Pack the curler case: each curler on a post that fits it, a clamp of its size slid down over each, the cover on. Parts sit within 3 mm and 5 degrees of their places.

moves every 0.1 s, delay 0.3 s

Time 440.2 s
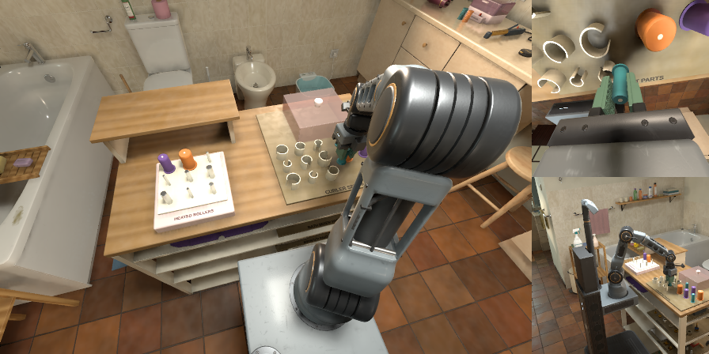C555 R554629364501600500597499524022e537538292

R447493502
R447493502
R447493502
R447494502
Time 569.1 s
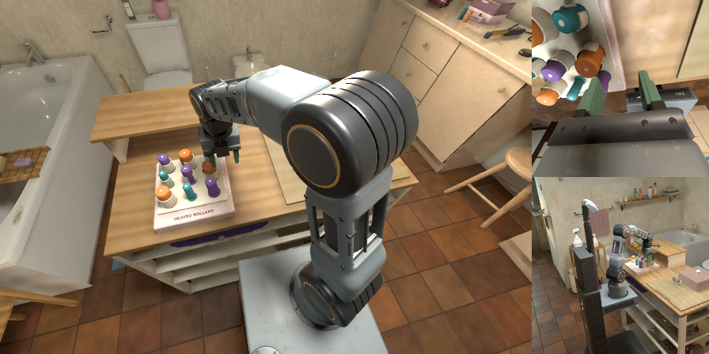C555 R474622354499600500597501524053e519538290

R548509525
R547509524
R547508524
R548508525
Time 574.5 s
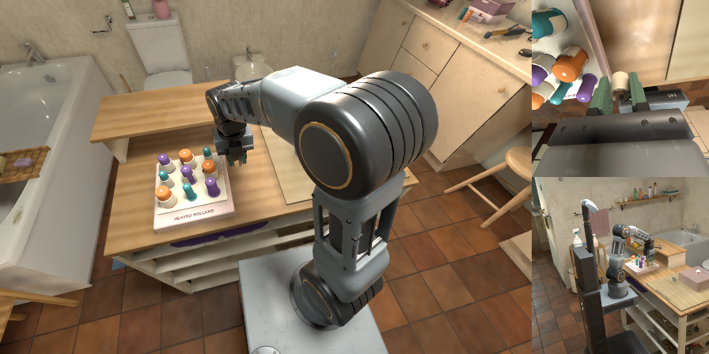C555 R472622350500600501597499524028e518538288

R455498476
R464503481
R477505488499500500500
R490503495
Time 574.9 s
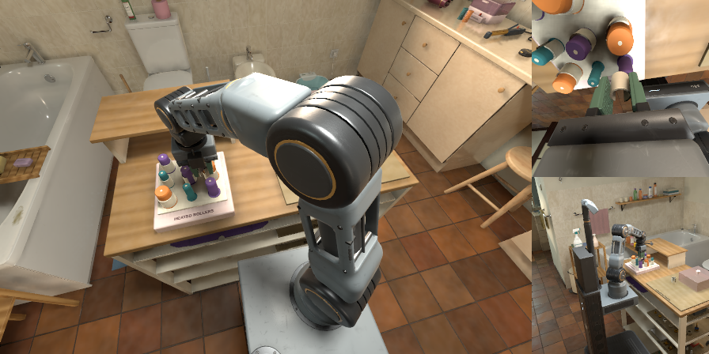C555 R451619338500600501597500524028e511540288

hold
hold
R500505501
R500510500
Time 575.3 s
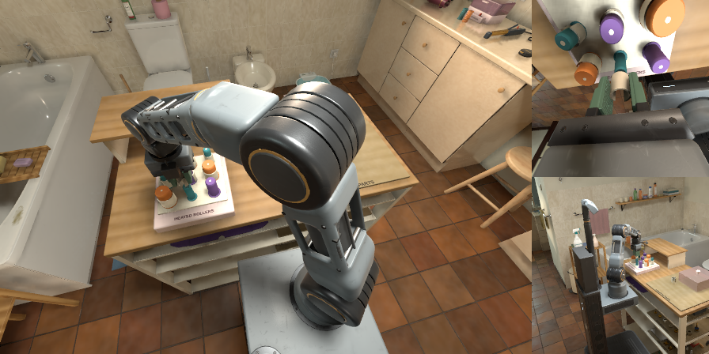C555 R443620334501600500597499524028e507541288

R501515500
R501518500
R500527500
R500534500
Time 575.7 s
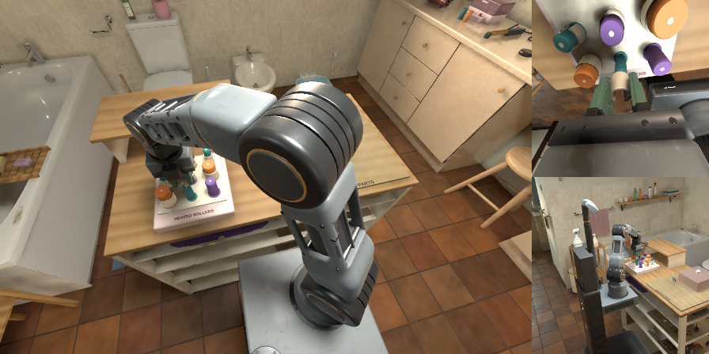C555 R443622334500600500597500524028e507541289

R500530500
R500519500
R500509500
hold
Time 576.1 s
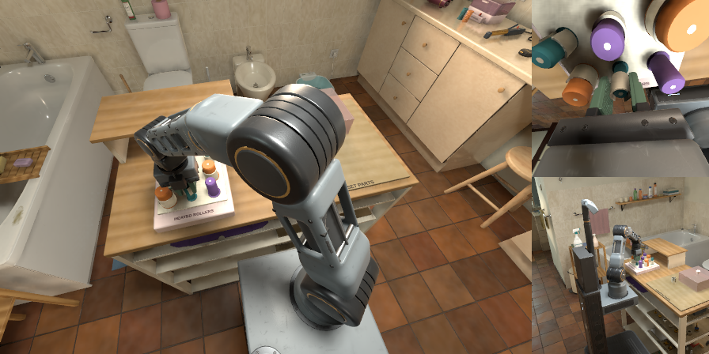C555 R443636334501600500597500525028e502544292

hold
R500501500500500500522
hold
hold
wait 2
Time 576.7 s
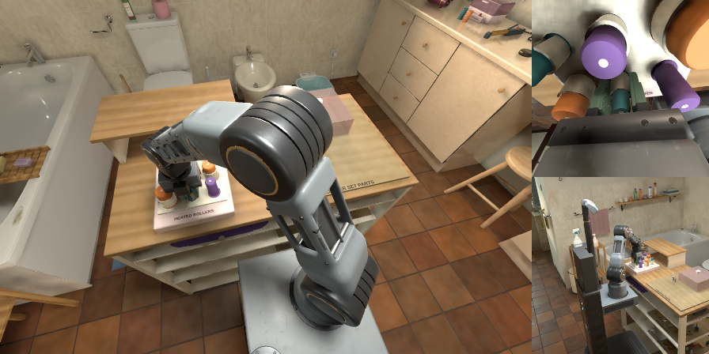C555 R443639334500600500597500524028e501545293

hold
R500490500
R500474500
R501460501
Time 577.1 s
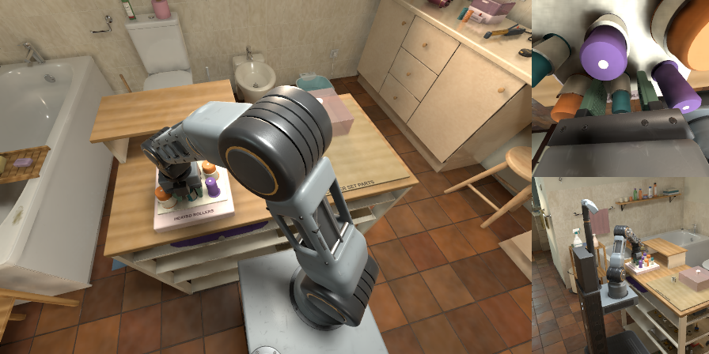C555 R443639334500600500597500524050e501545293

R502451501
R512458508
R530477518
R543494526
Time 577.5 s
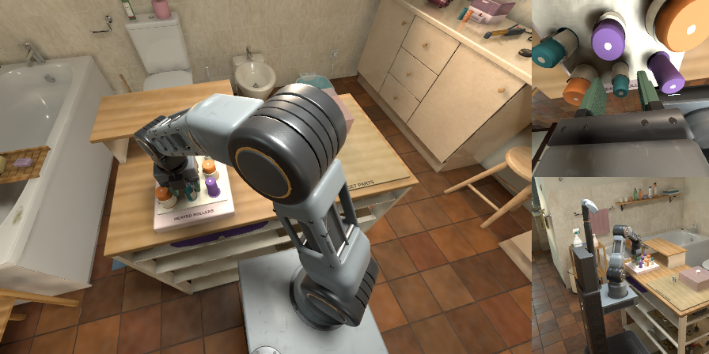C555 R443627334500600500597500524050e507541289

R546503528
R546509528500500500500
R547511528
R548511528
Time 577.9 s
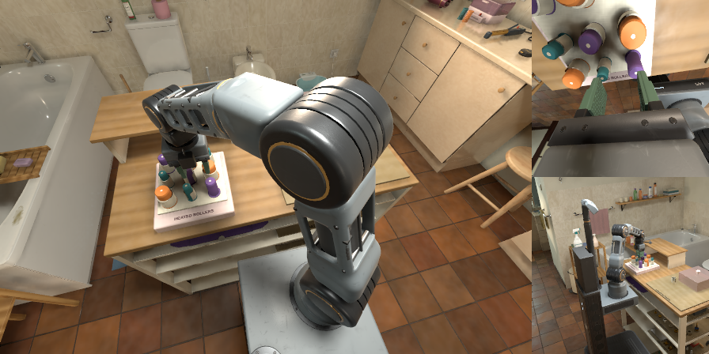C555 R457618342500600500597500524050e515539288

R547511528
R547512528
R547512528
R547512528
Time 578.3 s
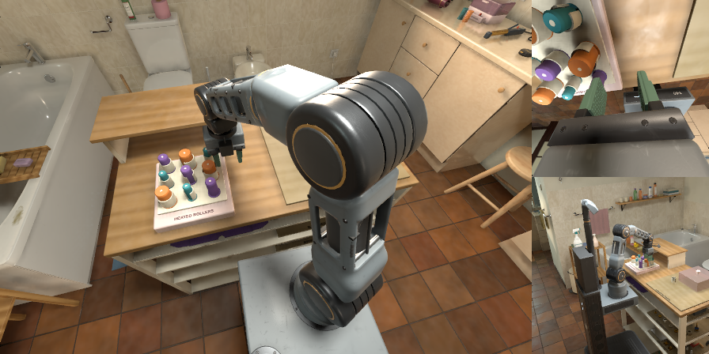C555 R475622353500600500597500524050e519538290

R547512528
R547512528
R547513528
R546514528501501500500
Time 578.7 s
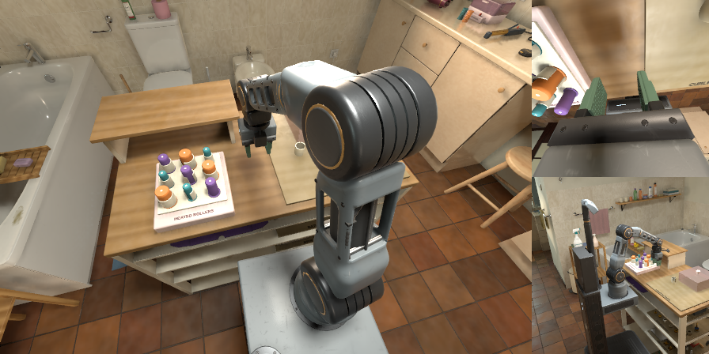C555 R497627366500600500597500524050e524540297

R546516528
R540518524
R530519518
R518514511
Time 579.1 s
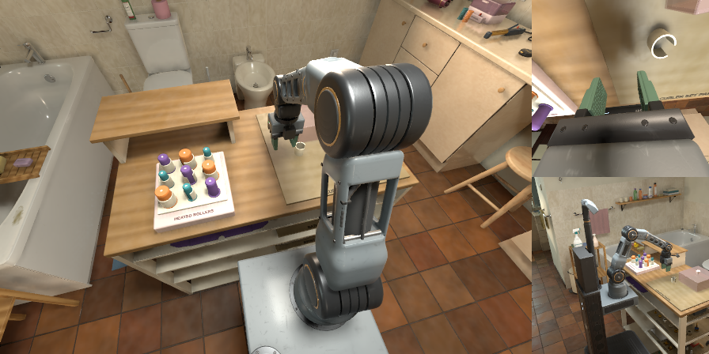C555 R515632377499600500597501524050e527542303

R508507505
hold
hold
R500510500
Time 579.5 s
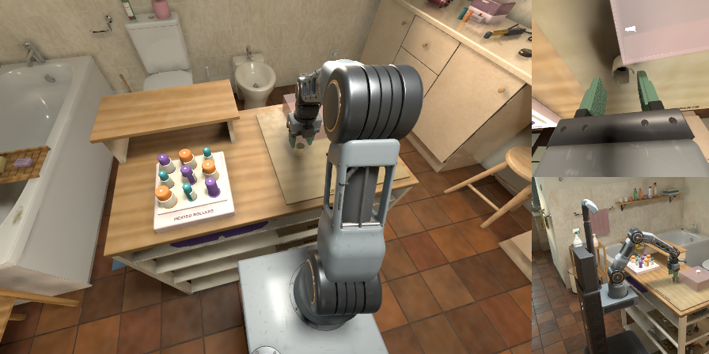C555 R529639385499600500597501524050e531546312

R500519500
R500521500
R500516500
R500510500
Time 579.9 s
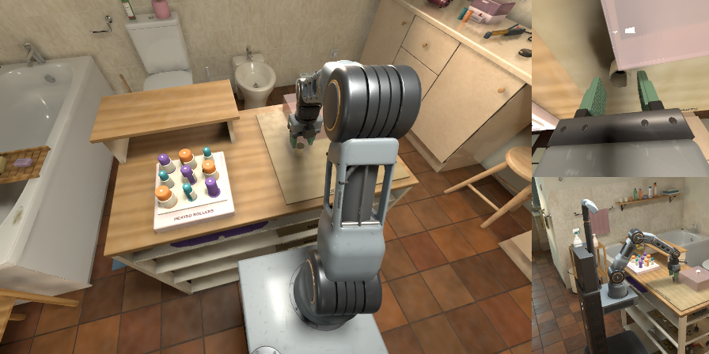C555 R529642385500600500597500524050e531548314

hold
hold
hold
R500500500500500500460
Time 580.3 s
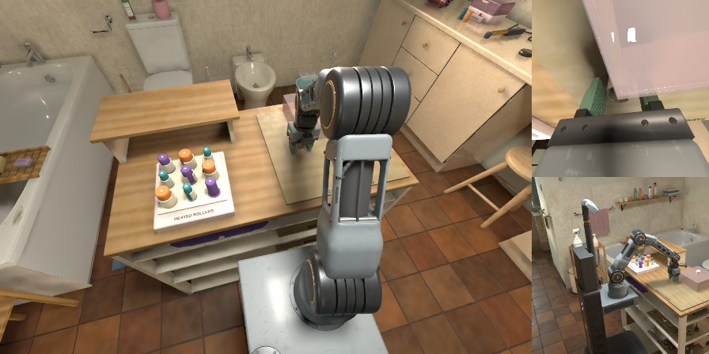C555 R529648385500600500597500524050e531549316

R500500500500500500460
R500500500500500500460
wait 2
R500500500500500500460
R500500500500500500490
R500500500500500500490
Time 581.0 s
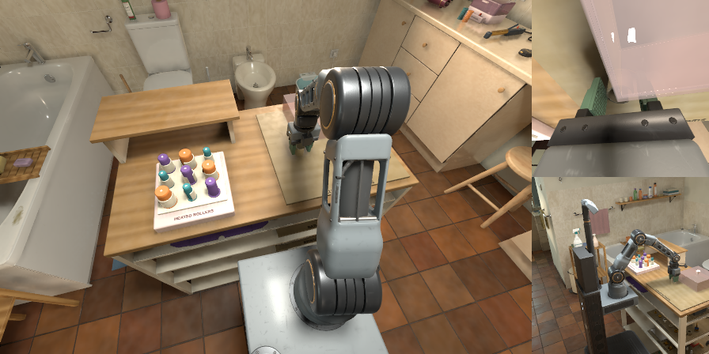C555 R529648385500600500597500524038e531549316

R496493497500500500490
R489482493
R479475486
R470475480
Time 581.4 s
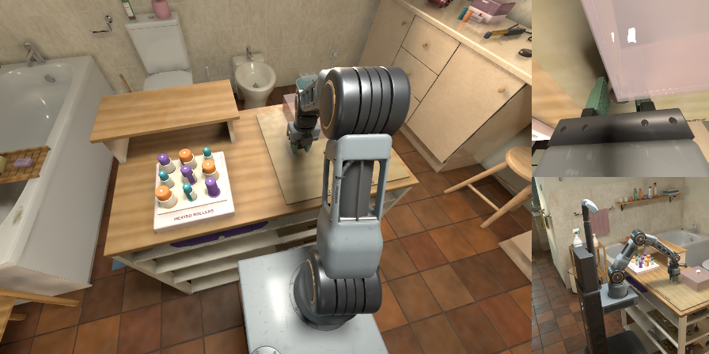C555 R529648385500600500597500524036e531549315

R464478475
R461481473
R460483473
R460485473499499500500
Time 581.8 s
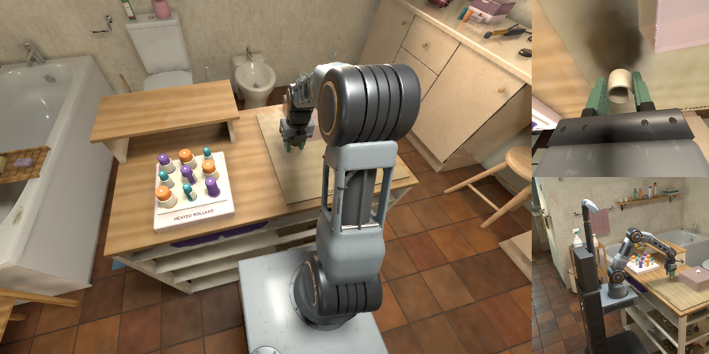C555 R520639380500600501597500524036e529544308

R459486473
R459487472
R459487472
R459487473
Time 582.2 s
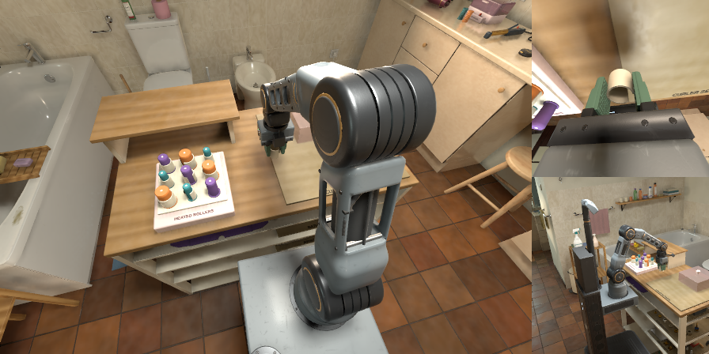C555 R503631368500600501597499524036e525540297

R459487473
R459488472
R458489472
R458490473
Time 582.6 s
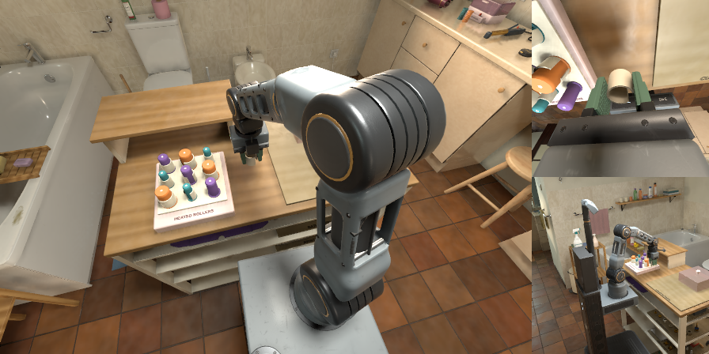C555 R483624354501600501597499524036e521537288

R463494476
R471500481
R482503488
R492502495
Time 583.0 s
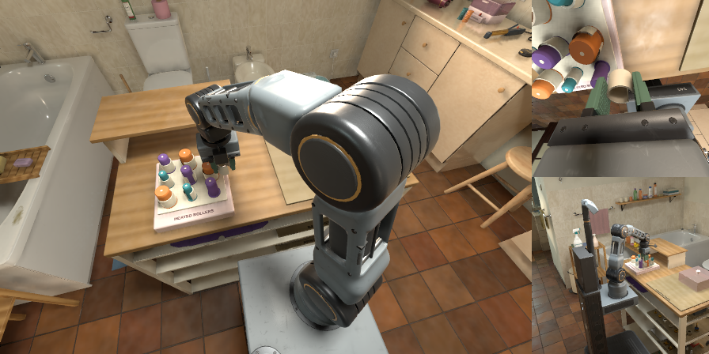C555 R465620342500600501597499524036e518537285

hold
hold
R501505500
R501510500
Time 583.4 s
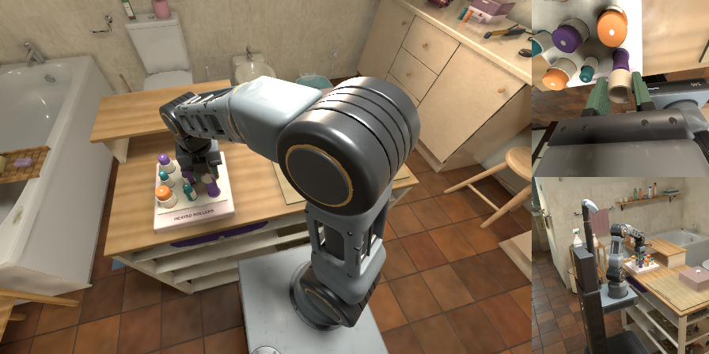C555 R458620338500600500597500524036e516538285

R500514500
R500518500
R500526500
R501533500
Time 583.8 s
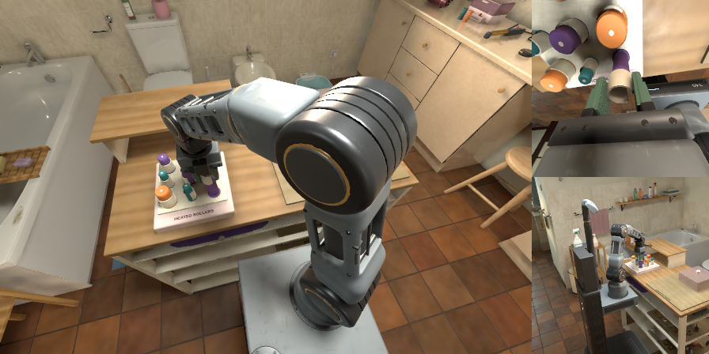C555 R459623338500600500597500524036e515538286

R500529501
R500520500
R500510500
hold
